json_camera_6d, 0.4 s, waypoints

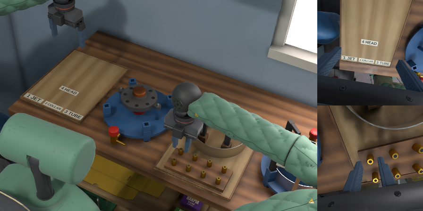R 72 128 1511, -4 73 68, 88 35 -32, 30. L -309 -232 1635, -4 73 69, 85 38 -35, 110. Camera 1188, 4 -73 -69
{"right": {"position": [0.072, 0.128, 1.511], "rotation": [0.473, -0.590, 0.654, 0.880, 0.349, -0.322], "gripper": 0.030}, "left": {"position": [-0.309, -0.232, 1.635], "rotation": [0.518, -0.574, 0.635, 0.855, 0.379, -0.355], "gripper": 0.110}}

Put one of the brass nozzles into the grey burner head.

{"right": {"position": [0.071, 0.144, 1.526], "rotation": [0.473, -0.590, 0.654, 0.880, 0.350, -0.321], "gripper": 0.030}, "left": {"position": [-0.309, -0.231, 1.634], "rotation": [0.518, -0.574, 0.635, 0.855, 0.379, -0.355], "gripper": 0.110}}
